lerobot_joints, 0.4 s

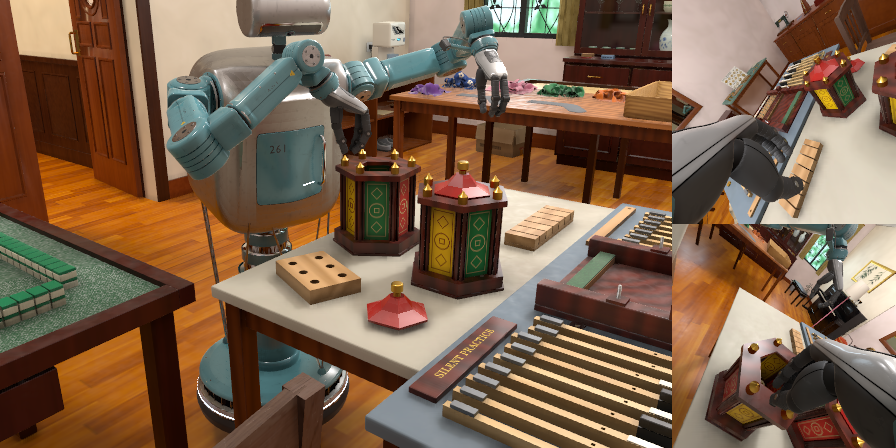R joints 90 24 -52 119 85 -88 14, 413 -8 232, 0 0 -100, 26 97 0, 6, tips 14 36 126, 21 57 126, 4 56 126. L joints 151 79 -110 114 96 -76 21, 483 358 283, 0 0 -100, -97 26 0, 32, tips 15 -23 124, 24 -71 125, 7 -71 125. Torso joints 199. Base. Camera 1496 -814 544, -77 54 -34, 58 81 -1
{"right_j1.pos": 90.1, "right_j2.pos": 24.4, "right_j3.pos": -52.2, "right_j4.pos": 119.1, "right_j5.pos": 85.0, "right_j6.pos": -87.9, "right_j7.pos": 14.2, "right_grip.pos": 6, "right_thumb_x.pos": 13.7, "right_thumb_y.pos": 36.0, "right_thumb_z.pos": 125.5, "right_index_x.pos": 21.2, "right_index_y.pos": 56.7, "right_index_z.pos": 125.9, "right_middle_x.pos": 4.3, "right_middle_y.pos": 56.5, "right_middle_z.pos": 125.8, "left_j1.pos": 150.6, "left_j2.pos": 79.4, "left_j3.pos": -109.9, "left_j4.pos": 114.1, "left_j5.pos": 96.0, "left_j6.pos": -76.2, "left_j7.pos": 20.8, "left_grip.pos": 34, "left_thumb_x.pos": 15.1, "left_thumb_y.pos": -23.3, "left_thumb_z.pos": 124.5, "left_index_x.pos": 23.7, "left_index_y.pos": -70.7, "left_index_z.pos": 125.1, "left_middle_x.pos": 6.5, "left_middle_y.pos": -70.6, "left_middle_z.pos": 125.3, "t1.pos": 199.1, "forward.pos": 0.0, "left.pos": 0.0, "turn_left.pos": 0.0}

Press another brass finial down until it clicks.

{"right_j1.pos": 89.6, "right_j2.pos": 24.5, "right_j3.pos": -52.2, "right_j4.pos": 110.0, "right_j5.pos": 85.0, "right_j6.pos": -87.0, "right_j7.pos": 4.7, "right_grip.pos": 7, "right_thumb_x.pos": 13.7, "right_thumb_y.pos": 35.0, "right_thumb_z.pos": 125.5, "right_index_x.pos": 21.2, "right_index_y.pos": 56.5, "right_index_z.pos": 125.9, "right_middle_x.pos": 4.3, "right_middle_y.pos": 56.2, "right_middle_z.pos": 125.7, "left_j1.pos": 150.5, "left_j2.pos": 79.4, "left_j3.pos": -109.9, "left_j4.pos": 114.1, "left_j5.pos": 96.0, "left_j6.pos": -76.2, "left_j7.pos": 20.8, "left_grip.pos": 34, "left_thumb_x.pos": 15.3, "left_thumb_y.pos": -23.3, "left_thumb_z.pos": 124.5, "left_index_x.pos": 23.8, "left_index_y.pos": -70.6, "left_index_z.pos": 125.1, "left_middle_x.pos": 6.4, "left_middle_y.pos": -70.9, "left_middle_z.pos": 125.3, "t1.pos": 199.2, "forward.pos": 0.0, "left.pos": 0.0, "turn_left.pos": 0.0}
